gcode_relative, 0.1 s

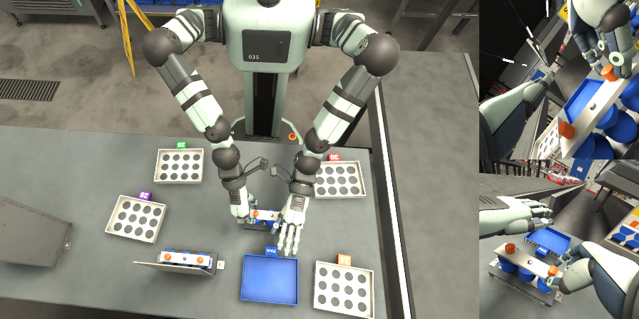R 618 5 981, 0 44 -90, 100 -8 -4, 13, tips 12 21 104, 13 58 105, 5 37 57, -9 35 50. L 660 94 975, 46 -7 -88, -87 15 -47, 25, tips 46 -87 62, 22 -120 82, 3 -129 85, -15 -121 82. Base. Camera 829 18 1771, -43 -8 -90, -10 99 -4

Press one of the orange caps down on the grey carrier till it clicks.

T1 G91 G1 X-0.6 Y-1.2 Z6.7 A0.0 B0.0 C0.0 S29.6
T1 M100 (thumb) 0.1 -3.6 0.0
T1 M100 (index) 0.0 3.8 0.0
T1 M100 (middle) 0.0 0.0 2.2
T1 M100 (ring) 0.0 -0.2 0.9
T2 G91 G1 X0.2 Y-3.0 Z-0.8 A0.0 B0.0 C0.0 S24.9
